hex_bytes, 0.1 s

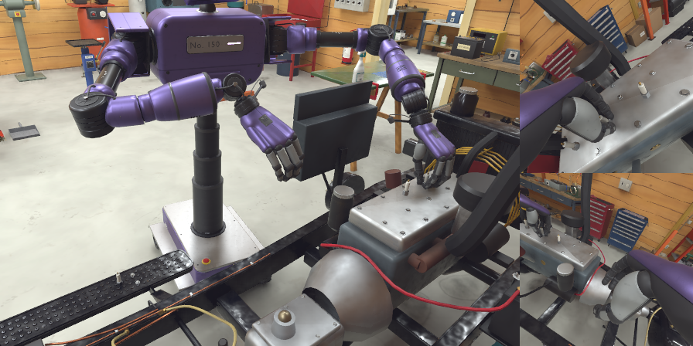R 121 658 1291, 24 95 19, 69 -3 -72, 66, tips 26 36 218, 37 128 220, 7 128 219, -22 129 212, -48 132 191. L 727 785 1443, 0 100 0, -59 0 81, 9, tips 27 -63 217, 36 -97 219, 7 -101 219, -22 -95 213, -48 -98 191. Camera 1677, 2 47 88, 100 -5 0

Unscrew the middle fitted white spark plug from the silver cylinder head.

8008008008008008009B38008008008008008008008008008008008008008008008067FC7FF7ED80069FFFF800800800800800800800800800800800800800800800
